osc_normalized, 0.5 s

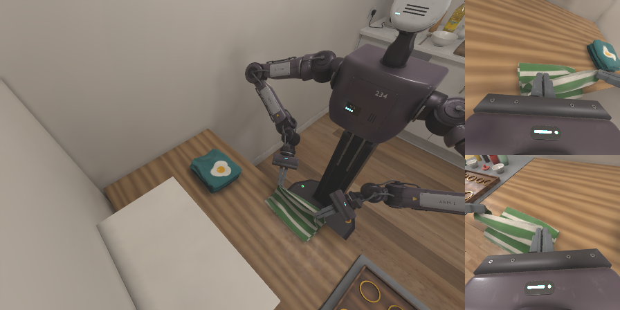R 419 -100 901, 73 42 -53, 50 -87 -1, 2. L 422 102 894, 72 -44 -53, -29 -90 33, 3. Base. Camera 931 190 1725, -42 -51 -75, -75 66 -3

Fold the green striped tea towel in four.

[0.374, -0.002, 0.201, -0.156, 0.266, -0.007, 1.00, 0.367, -0.009, 0.198, 0.130, 0.279, 0.018, 0.96, 0.000, 0.000, 0.000]
